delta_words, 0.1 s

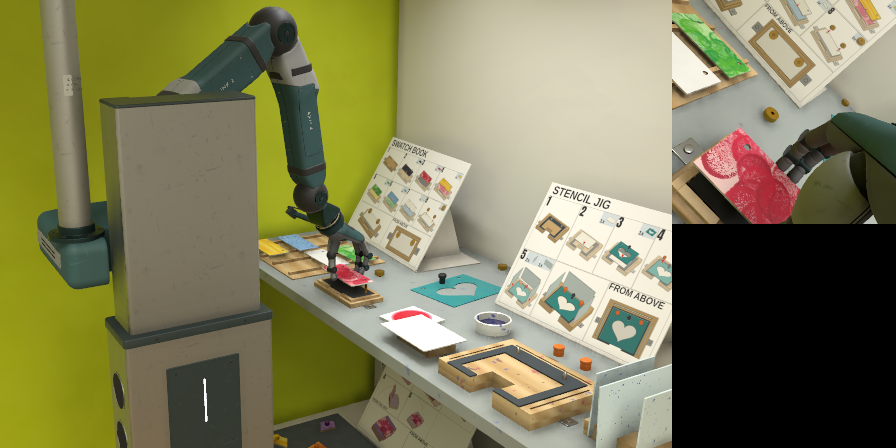R 26 635 1837, -1 100 5, 80 -2 60, 55, tips 15 12 124, 21 83 125, 4 81 126. Base. Camera 683, 0 27 96, 100 0 0

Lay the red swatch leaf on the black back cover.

R right 3 down 7 near 4 tipaway 0 close 15t500505500i500497500m500498500 B500500500
